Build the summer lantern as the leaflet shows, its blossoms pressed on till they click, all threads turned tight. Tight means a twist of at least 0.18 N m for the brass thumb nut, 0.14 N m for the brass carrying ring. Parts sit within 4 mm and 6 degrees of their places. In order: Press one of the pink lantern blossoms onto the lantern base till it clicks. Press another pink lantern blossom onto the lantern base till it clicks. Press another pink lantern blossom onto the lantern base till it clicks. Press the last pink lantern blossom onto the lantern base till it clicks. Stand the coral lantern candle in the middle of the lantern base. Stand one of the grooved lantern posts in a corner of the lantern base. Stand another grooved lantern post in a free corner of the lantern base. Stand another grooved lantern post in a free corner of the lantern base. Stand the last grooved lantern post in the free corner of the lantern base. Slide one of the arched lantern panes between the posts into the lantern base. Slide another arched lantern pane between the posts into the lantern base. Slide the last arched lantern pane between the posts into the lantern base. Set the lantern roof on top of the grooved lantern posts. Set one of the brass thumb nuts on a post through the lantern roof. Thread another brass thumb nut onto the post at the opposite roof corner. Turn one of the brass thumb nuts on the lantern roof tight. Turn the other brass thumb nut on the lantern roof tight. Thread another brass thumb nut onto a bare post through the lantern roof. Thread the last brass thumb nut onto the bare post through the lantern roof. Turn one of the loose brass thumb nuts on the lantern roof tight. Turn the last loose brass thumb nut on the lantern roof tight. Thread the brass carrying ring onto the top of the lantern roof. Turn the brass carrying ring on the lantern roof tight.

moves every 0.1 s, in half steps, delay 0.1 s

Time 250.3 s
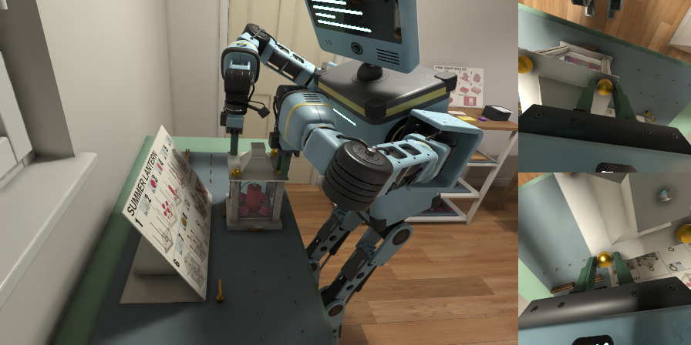C530 R490613468500600500510500401031e499542544 L526614439500600501527501404031e548567366

R500502500500390500500 L500500500500390498500e504480499
R500500500500390502500 L500498500500390500500
R500500500500392502500e494514503 L500500500500390500500
R500500500500390500500 L500500500500390500500
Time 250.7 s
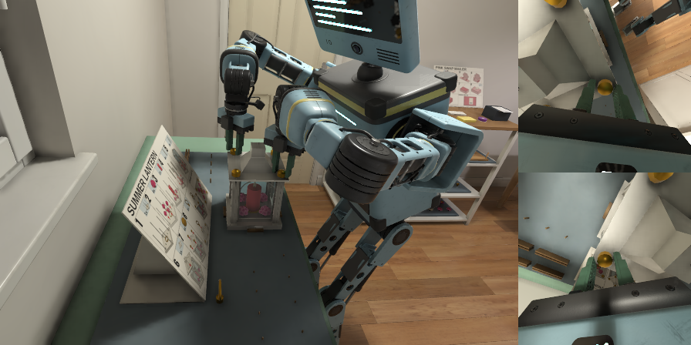C530 R490613468500600500580500440031e497548544 L526614439500600501589500455031e549563366

R500500500502392500500 L500500500500392500500
R500500500500394500500 L500500500500394500500
R500500500500394500500 L500500500500396498500
R500500500500394500500e496512501 L500500502502394498500
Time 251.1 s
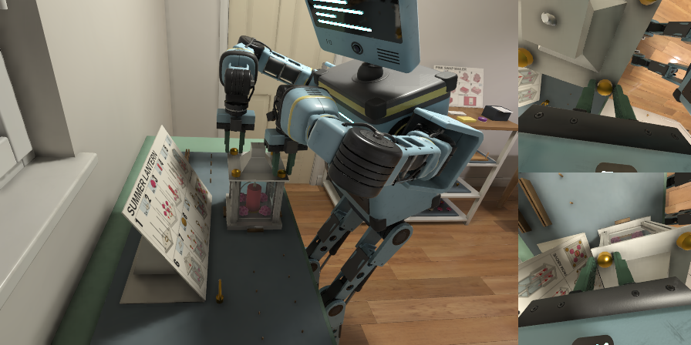C530 R490613468500600500598500518031e495552545 L526614439500600500594500535031e550560366

R500500500500392500500 L500500502500392500500
R500500500500392500500 L500500500500392500500
R500500500500392500500 L500500500500390500500
R500500500500390502500e496512499 L500498498500390500500e509478503
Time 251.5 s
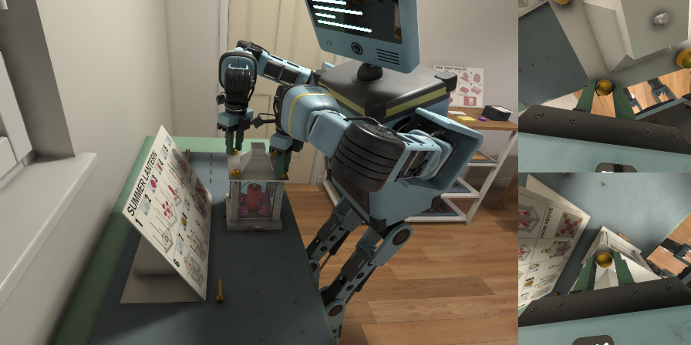C530 R491613468500600500554500584031e494556545 L526614440500600501540499592031e551557366

R500500500500390502500 L500500500500392500500
R502500500500390500500 L500500502500390500500
R500500500502392500500 L500500500500390500500e507478503
R498500500502392502500 L500498500500390500500
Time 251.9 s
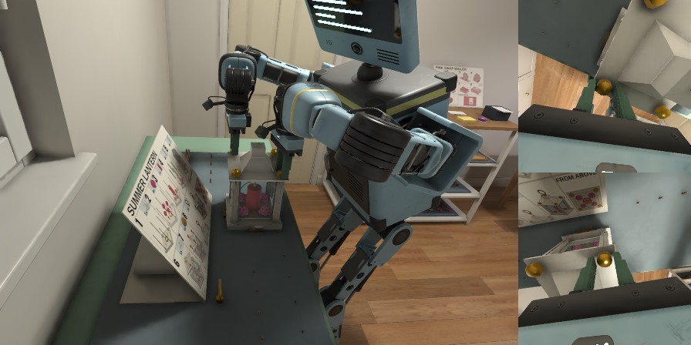C530 R491613468500600500474500597031e493560546 L526614440500600500458500591031e552553367

R500500500500390500500e498508500 L500500500500390500500e509470506
R502502500500390500500 L500500500502392500500e514462508
R500500500500396500500 L500498500502396500500
R500498500500432500500 L500500500500432500500
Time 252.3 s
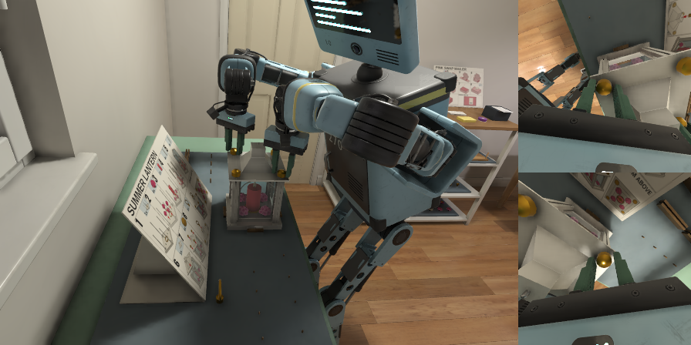C530 R490613468500600500411500546031e493562545 L526614439500600501405500531031e554546368

L500502500500476500500
R500500500500496500500
hold
hold
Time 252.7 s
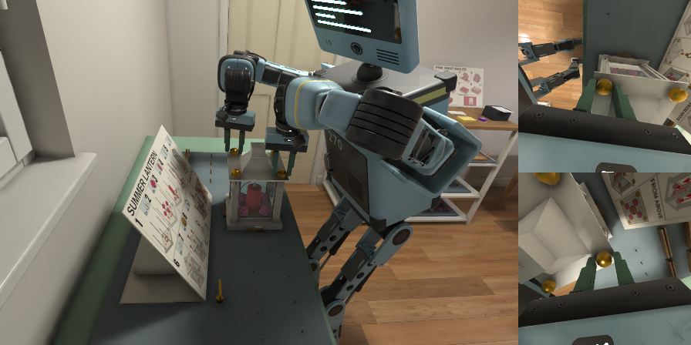C530 R490613468500600500402500518031e492563545 L526614439500600501400500501031e555544369

hold
hold
hold
R500502500
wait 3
R500500500500542500484 L500500500500542500484
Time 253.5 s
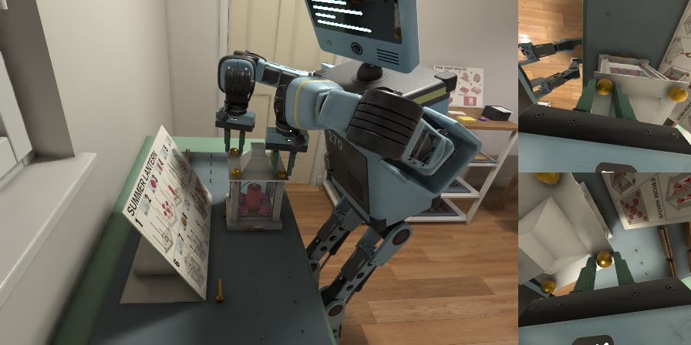C530 R490614468500600500402500518031e492563545 L526614439500600501400500501031e555544369

R500500500500586500500 L500500500500584500500e493518497
R500500500500600500500 L500500500500600500500
R500500500500600500500e504482499 L498500498500602500500e493518495
R500500500500602500500 L498500498500602500500
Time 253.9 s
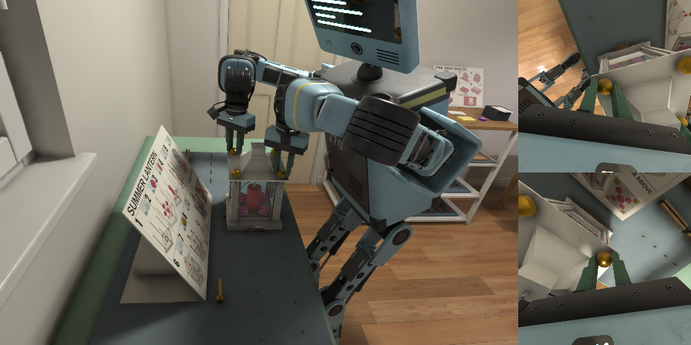C530 R491614468500600500423500563025e493562545 L526614440500600501413500549024e553547368

R498500500500602500500 L498500498500600502500
R498500500500602500500 L496500501500600502500
R498500500500600500500e504484501 L496500501500600502500e495516497
R498500500500600500500 L496500501500602502500
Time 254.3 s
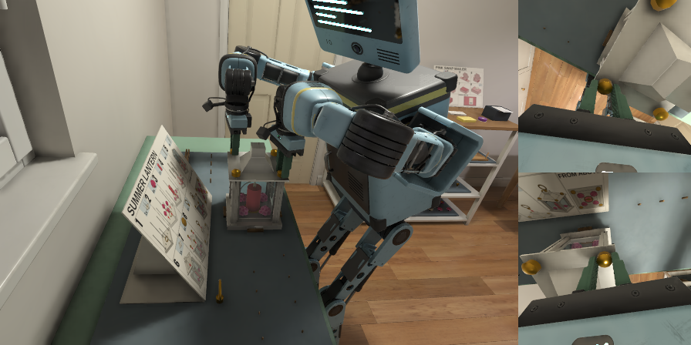C530 R491614468500600500498500600025e493558545 L527614439501600501481499598024e552553367

R498500500500602500500 L496500501500602502500
R498500500500602500500e504484501 L496500501500600500500e494518499
R498500502498600500500 L496500503500600500500
R498500502498600500500 L496500503500602502500
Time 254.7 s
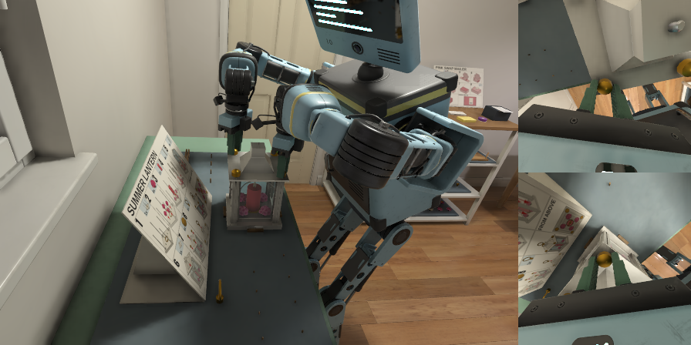C530 R491614468500600500568500573025e494555545 L527614439501600500554499584024e551557366

R498500502500602500500e506480499 L496500503502602502500e497516496
R498500502500602500500 L496500503502602500500
R498500502500602500500 L498500502500602500500
R500500502500602500500 L498500502500602502500e496514501
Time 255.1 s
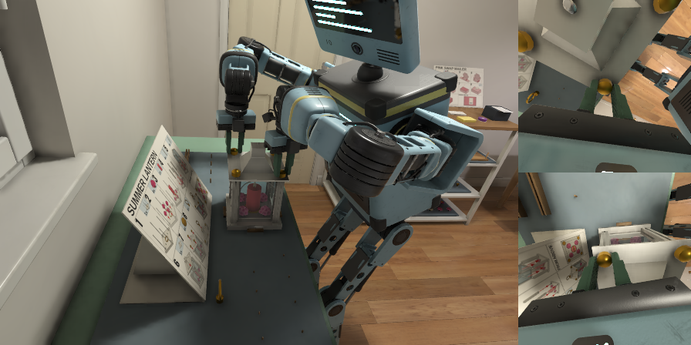C530 R491614468500600500599500515025e495552545 L526614439500600501595499532024e550560366

R500500502500600500500 L499500504500602502500
R500500502500600500500e508476499 L498500502500602500500
R500500502500602498500 L500500502500602500500
R500498502500602498500 L500500502500602500500e498512498
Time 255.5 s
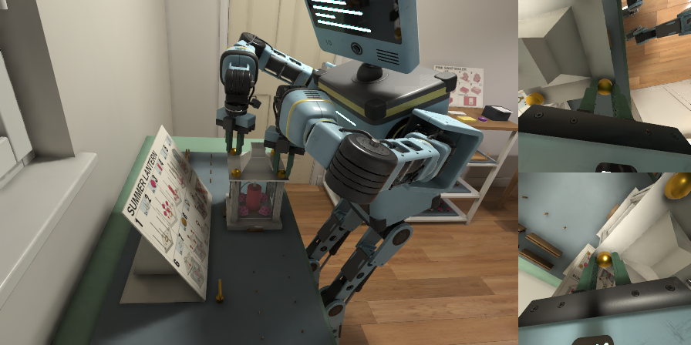C530 R490614468500600500582500442025e497548544 L526614439500600500591500458025e549564366

R500498502500600500500 L500500502500604500500
R500498502500600500500 L500500502500602500500
R500498502500602500500e511474496 L500500500500602500500e498514498
R500498500500604500500 L498500500502604500500
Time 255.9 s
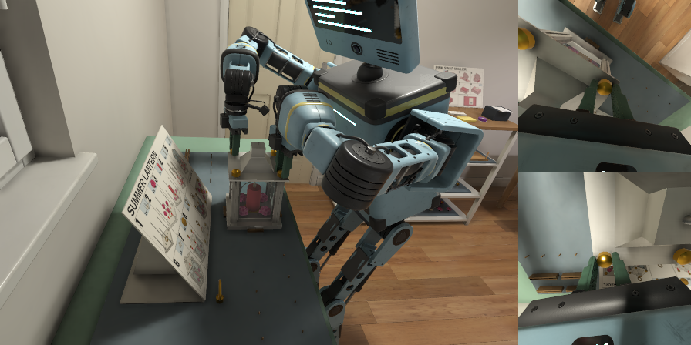C530 R491614468500600500509500400026e499542543 L526614439500600500527500404025e548568366

R500500500500594500500 L498500500500596500500
R500500500500560500500 L500500500500560502500
L500500500500522502500
R500500500500506500500
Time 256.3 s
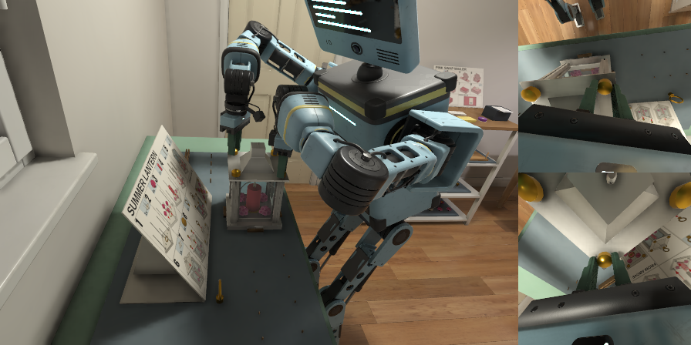C530 R491614468500600500458500409025e500540542 L526614439500600500474500404024e547570366

hold
hold
L500500500500546500500e500500500
L500500500500592500500
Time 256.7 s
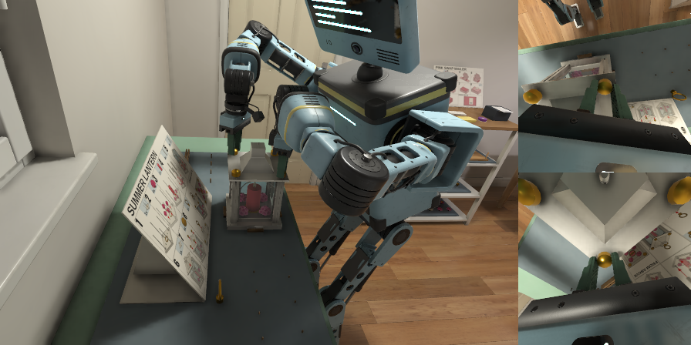C530 R491614468500600500456500410025e500540542 L526614439500600500472500404024e548570366

L500500500500608500500
L500500500500602500500e498512500
L500500500500564500500
L500500500500524500500
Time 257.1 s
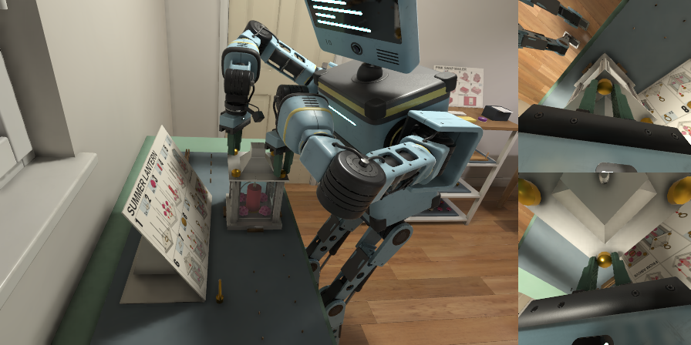C530 R491614468500600500456500410025e500540542 L526614440500600501416500446025e547572366

hold
hold
R500500500500500500510 L500500500500502500510
R500500500500500500508 L500500500500502500509
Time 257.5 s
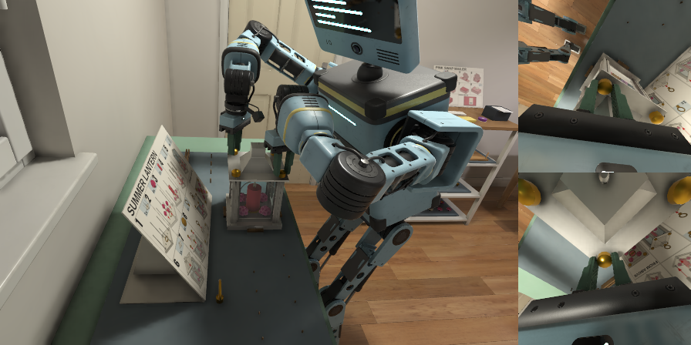C530 R491614468500600500456500410025e500540542 L526614440500600501411500455024e547573366

hold
hold
R500496500 L500498500
R500478500 L500480500
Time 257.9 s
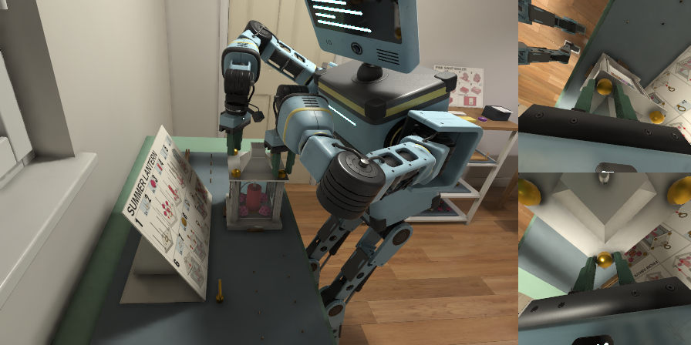C530 R491614468500600500456500410033e500540542 L526614440500600501410500456033e547573366

R497460507 L500460498500498500500
R488456533 L496448491500488500500
R475466563e513488561 L491448481500478500500
R465484586e512498577 L485468474500470500500
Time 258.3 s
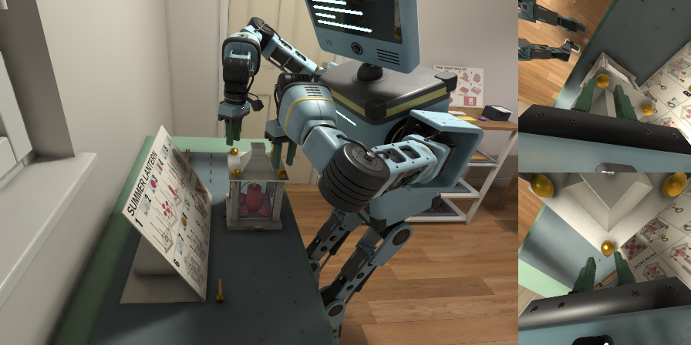C530 R489606473500600500456500410033e502537546 L525605438500600501413500450033e547569366

R459502597 L484494470500466500500
R457508599 L484510468500464500500
R457510599 L484516468500464498500
R459508599 L482516469500464500500
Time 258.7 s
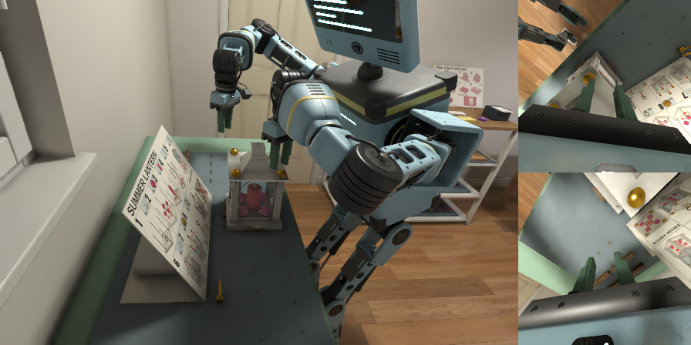C530 R480606494500600500456500410033e504539564 L522604431500600501429500430033e551567363

R459508601e523522573 L482518469500464500500e519504480
R459508601e527522568 L484520468500464500500
R459508599e525526560 L484518468500464500500
R459510597 L484520468500464500500
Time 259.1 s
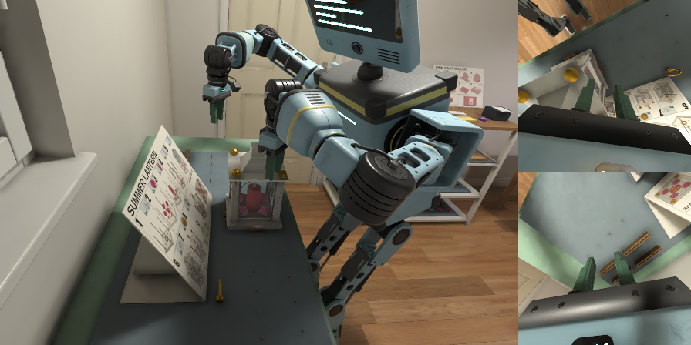C530 R471608516500600500456500410033e509545581 L518608424500600501451501413033e555568359

R461508590e520544553 L482520469498464500500
R470504570 L482518469498464500500
R480506548 L484518468500464500500
R490502524 L484518466500464500500
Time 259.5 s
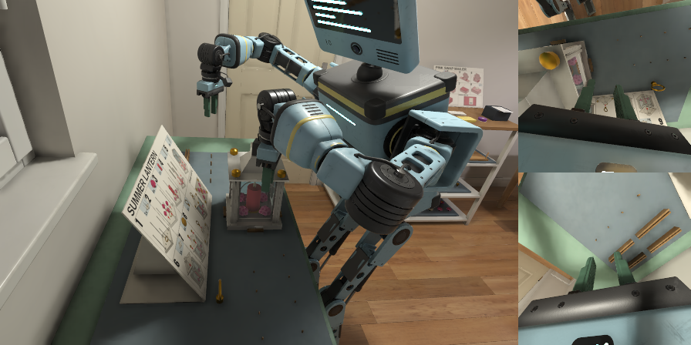C530 R463609534500600500456500410033e514553592 L515612418500600500477500403033e558571356

L484518466500464500500
L484520468500464500500
L484520468500464500500e514502489
L484518468500464500500
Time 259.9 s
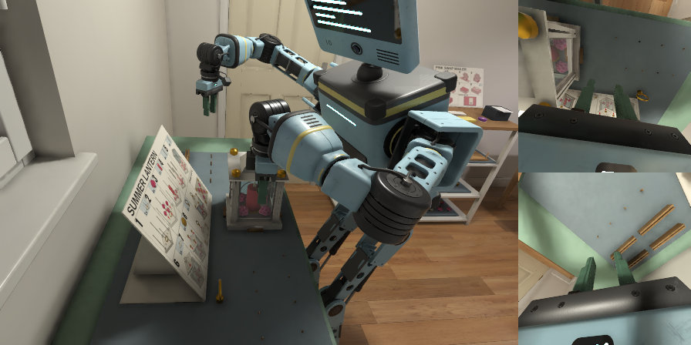C530 R463609536500600500456500410033e514554593 L511616410500600500505500400033e561573353

L482516469500464502500
L484520468498464500500
L484520468498464500500
L484518468500466500500
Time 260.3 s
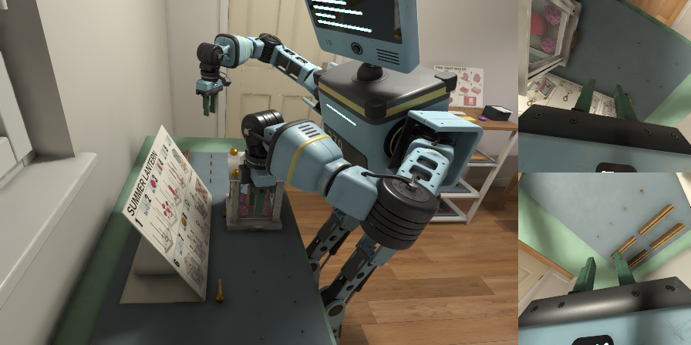C530 R463609536500600500456500410033e514554593 L507620403500600500532500405033e563574351

L484518468500464500500
L484518468500464500500
L482520469500464500500
L484520468500464500500
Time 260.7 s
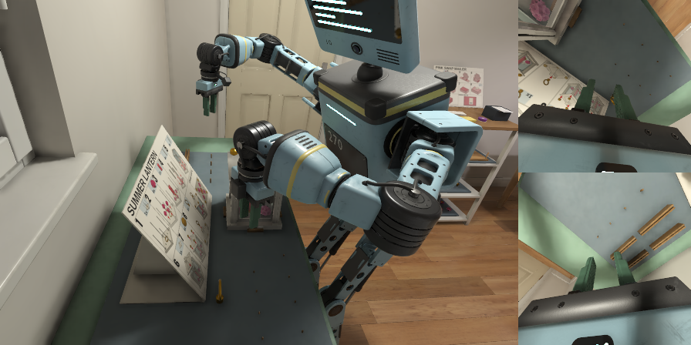C530 R463609536500600500456500410033e514554593 L504625396500600500557500418033e565577350

L484518468500464500500
L482518469500464500500e504500497
L482518471500464500500
L484518468500464500500
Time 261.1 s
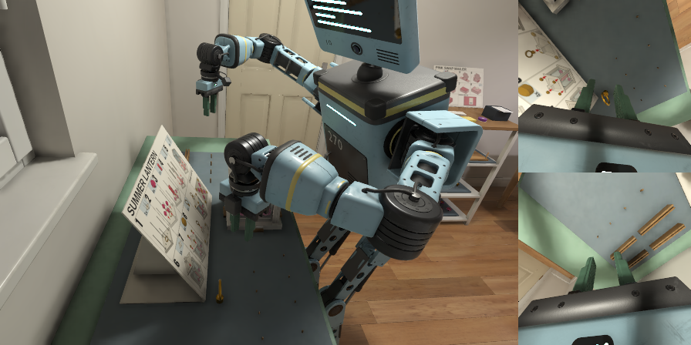C530 R463609536500600500456500410033e514554593 L500629389501600500577500437033e566578349

L484518468500466500500
L484520468498464500500
L484520468498464500500
L484518468500464500500
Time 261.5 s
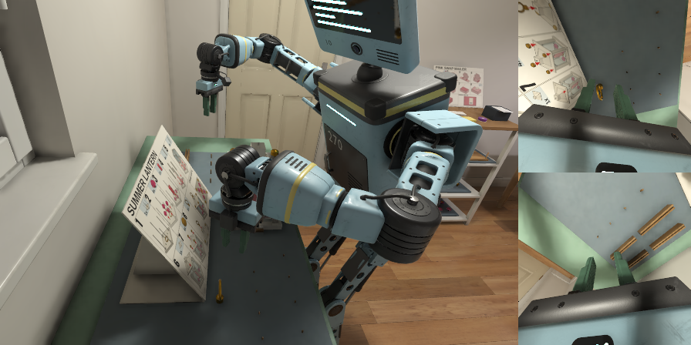C530 R463609536500600500456500410033e514554593 L496634381500600500593499463033e566580349

L484518468500464500500
L482518471500464500500
L482520471500464500500
L484518470500466502500
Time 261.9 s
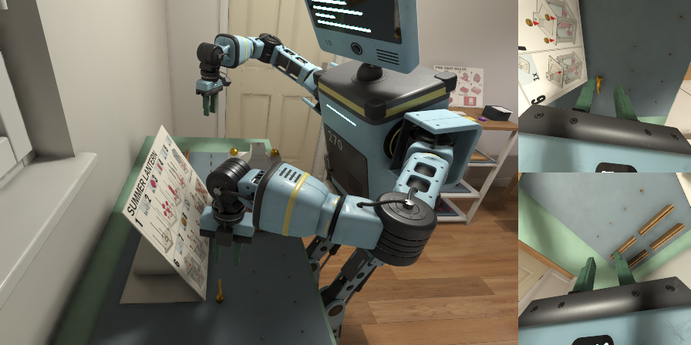C530 R463609536500600500456500410033e514554593 L493637375501600500599499487033e565582350

L487516472500470502500
L488512478500476500500
L491508485500482500500e494496503
L497504492
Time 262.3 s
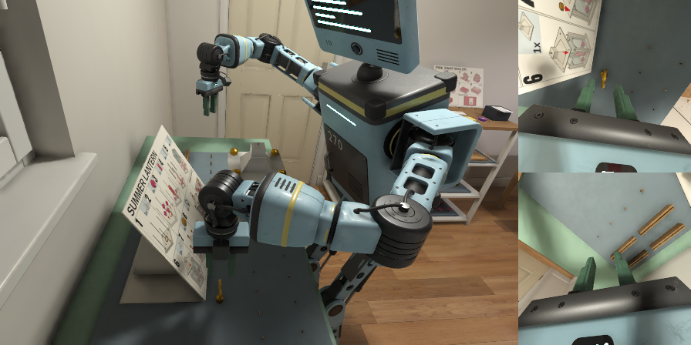C530 R463609536500600500456500410033e514554593 L490641370500600501600500509033e564583350

hold
hold
hold
L502518498500502500493
L503536495500506500500
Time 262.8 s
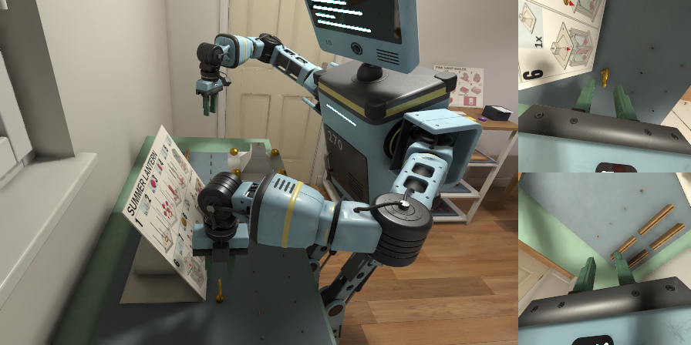C530 R463609536500600500456500410033e514554593 L490641369500600500599500510033e565584350

L501554496
L500562498
L500558500
L500540500
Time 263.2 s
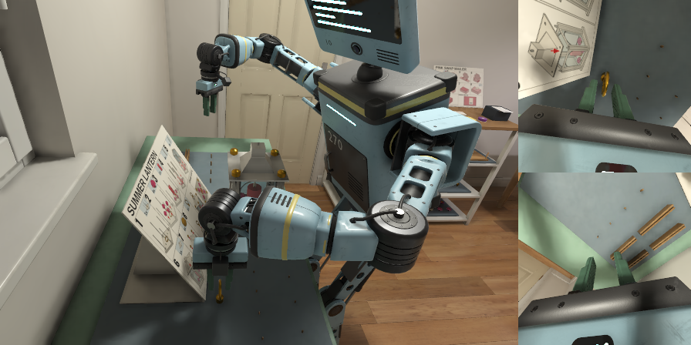C530 R463609536500600500456500410033e514554593 L490652369500600500600500508026e565588351

L500520500
hold
hold
hold
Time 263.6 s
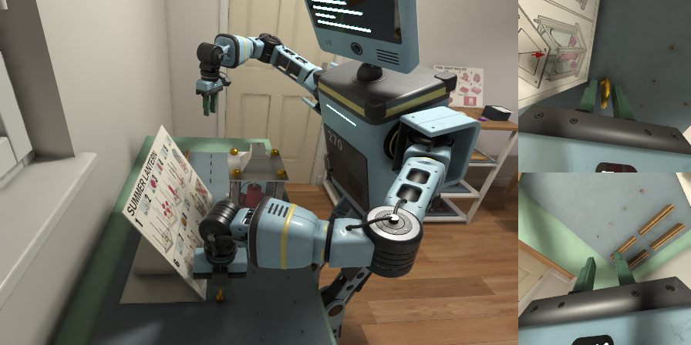C530 R463609536500600500456500410033e514554593 L490657368500600500600500507026e565591351

L500500500498500500474
hold
hold
hold
